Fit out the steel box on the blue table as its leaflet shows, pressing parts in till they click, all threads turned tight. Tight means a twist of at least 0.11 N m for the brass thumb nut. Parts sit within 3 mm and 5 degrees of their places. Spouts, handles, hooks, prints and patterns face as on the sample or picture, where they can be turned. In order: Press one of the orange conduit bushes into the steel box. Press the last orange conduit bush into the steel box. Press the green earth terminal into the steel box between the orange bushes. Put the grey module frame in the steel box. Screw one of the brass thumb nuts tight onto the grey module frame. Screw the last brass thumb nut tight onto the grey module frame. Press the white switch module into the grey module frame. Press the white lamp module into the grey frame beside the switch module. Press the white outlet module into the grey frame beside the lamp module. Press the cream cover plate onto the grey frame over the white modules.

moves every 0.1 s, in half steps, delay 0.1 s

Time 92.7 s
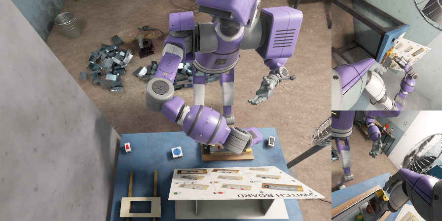C559 R560702325500600500587500550029t515525624i524568625m507569625r490541566e479637346 L587696385437430466534436569096t515512623i521394624m504394625r487393622e618682486

R505500522
R511500525t501503500
R517500520
R522500513t501508499
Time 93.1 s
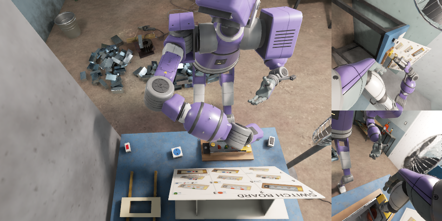C559 R561702329500600500587500550034t515519625i524568625m507569625r490541566e479635346 L587696385437430466534436569096t515512623i521394624m504394625r487393622e618682486

R524500503t500509499
R521500490t498509498
R515500477
R506500471t495502499
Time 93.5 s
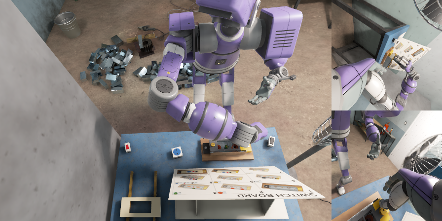C559 R566702330500600500587500549024t518529624i524568625m507569625r490541566e482636345 L587696385437430466534436569096t515512623i521394624m504394625r487393622e618682486

R496500474t496499500
R486500480t497496501
R478502487t498494501
R479502500t500493501e487492503
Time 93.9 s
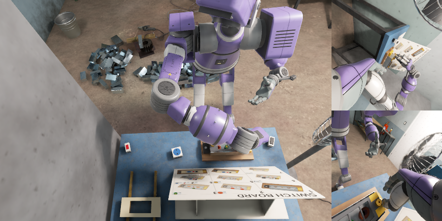C559 R565702325500600500587500550022t513532623i524568625m507569625r490541566e483637345 L587696385437430466534436569096t515512623i521394624m504394625r487393622e618682486

R482502513t501492502e481490506
R487500522t504493502e481492506
R491500526t506496501
R502500527t508500501
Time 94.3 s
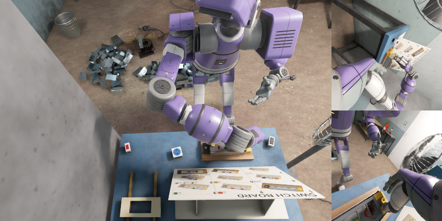C559 R561702327500600499587500550033t509521625i524568625m507569625r490541566e480636346 L587696385437430466534436569096t515512623i521394624m504394625r487393622e618682486

R515500524t507503500
R521500516t505506499
R524500506t503509499
R520500493t500510499
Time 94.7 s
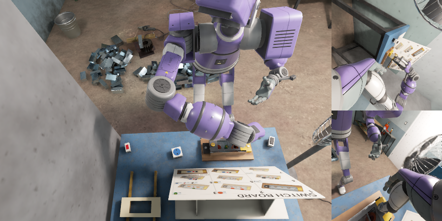C559 R563702330500600500587500550034t519519625i524568625m507569625r490541566e480635346 L587696385437430466534436569096t515512623i521394624m504394625r487393622e618682486

R514500480t498507499
R508500472t494505499
R499500472t491501500
R488500476t491496501
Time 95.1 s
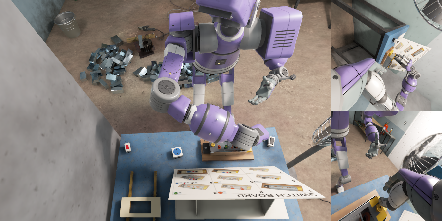C559 R566702327500600500587500549021t521533623i524568625m507569625r490541566e483637345 L587696385437430466534436569096t515512623i521394624m504394625r487393622e618682486

R476502484t492492501e487498503
R468502493t495490502e478496505
R466502503t499489502e474496507
R477500507t502491502
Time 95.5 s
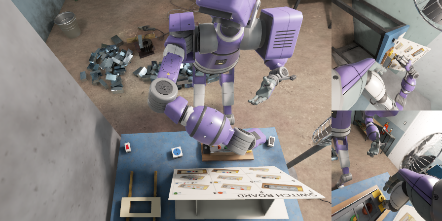C559 R561702324500600500587500550026t510528624i524568625m507569625r490541566e481637345 L587696385437430466534436569096t515512623i521394624m504394625r487393622e618682486

Rt503497500
Rt503501500
R500500500
Rt502502500
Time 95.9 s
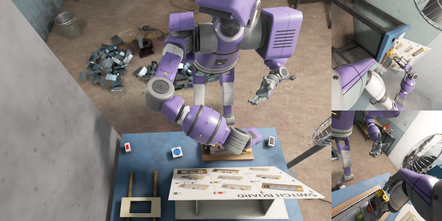C559 R559702325500600500587500550030t514524625i524568625m507569625r490541566e478637346 L587696385437430466534436569096t515512623i521394624m504394625r487393622e618682486

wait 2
R499500498t500504500i500499501m500497500
R497502497t500506500i500497501m500495500
Ri500496500m500495500
Rt500505500i500493500m500495500
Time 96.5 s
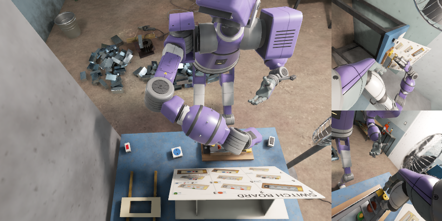C559 R559702325500600500587500550024t515528625i524567626m507566625r490541566e478637346 L587696385437430466534436569096t515512623i521394624m504394625r487393622e618682486

Rt500505500i500498499m500495500
Rt500505500m500495500
Rt500503500m500495500
R500502500500504500500t500500499m500494500
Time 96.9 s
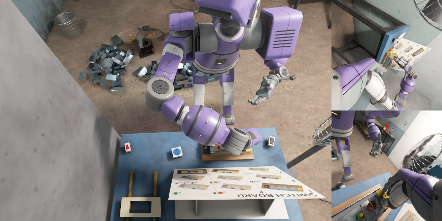C559 R559702325500600500587500550015t515532625i524564625m507560625r490541566e478637346 L587696385437430466534436569096t515512623i521394624m504394625r487393622e618682486

R500502500500524500500t500503499m500499499
R500502500500546500500t501514496i499495499m499495497r500500499
R498502501500556500500t503525491i498490497m499491495r500500497e471462515
R498502501500558500500t504531487i498487496m499486493
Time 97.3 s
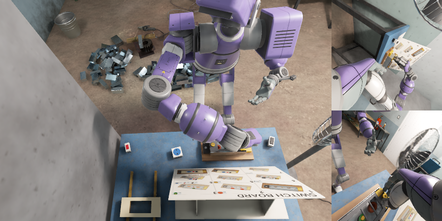C559 R559702324500600500594500534013t514533624i524564625m507558625r490541566e475634347 L587696385437430466534436569096t515512623i521394624m504394625r487393622e618682486

R503500503502558499500r500500497e496436517
R503500503502558499500r500500497
R503500503500558500500t506528488
R504500502500554500500m498485492r500500497e569394525
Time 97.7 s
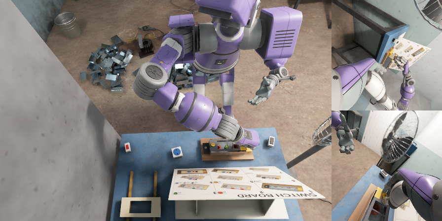C559 R558703324500600500600500491008t512536624i523559624m507558625r490541562e474621351 L587696385437430466534436569096t515512623i521394624m504394625r487393622e618682486

R503500503500534500500r500501497
hold
Rt509528487r500501497
hold
